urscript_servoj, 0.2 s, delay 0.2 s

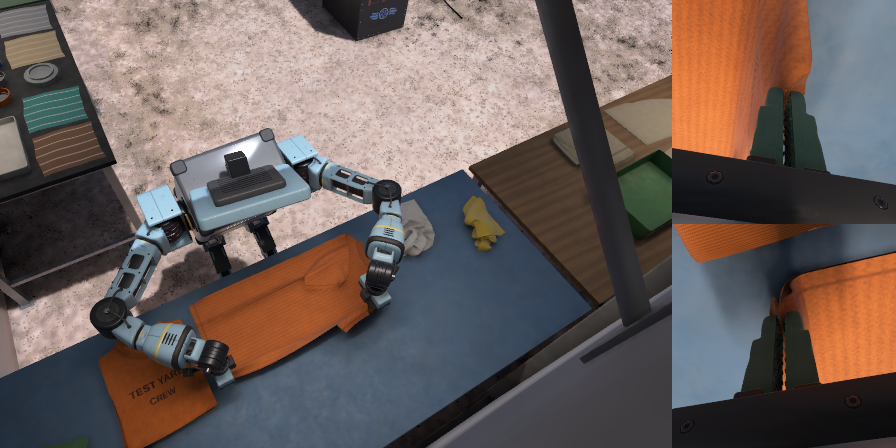R joints 122 49 -94 96 91 -87 -43, 546 -283 867, 0 0 -100, -100 1 0, 5. L joints 131 35 -91 80 97 -95 -45, 597 224 964, 1 0 -100, 100 0 1, 4. Torso joints 354. Base. Camera 1013 -257 2323, -45 33 -83, 51 86 6
servoj([2.1378, 0.8619, -1.6435, 1.6719, 1.5857, -1.5163, -0.7558]) # right
rq_move(244) # right
servoj([2.2861, 0.6120, -1.5936, 1.3964, 1.6895, -1.6661, -0.7846]) # left
rq_move(247) # left
set_torso([0.354])
set_base([0.000, 0.000, 0.0000])

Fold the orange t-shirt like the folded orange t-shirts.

servoj([2.1534, 0.9100, -1.6359, 1.7672, 1.5938, -1.5349, -0.7090]) # right
servoj([2.3551, 0.7359, -1.5787, 1.6716, 1.7629, -1.7048, -0.6251]) # left
rq_move(245) # left
set_torso([0.353])
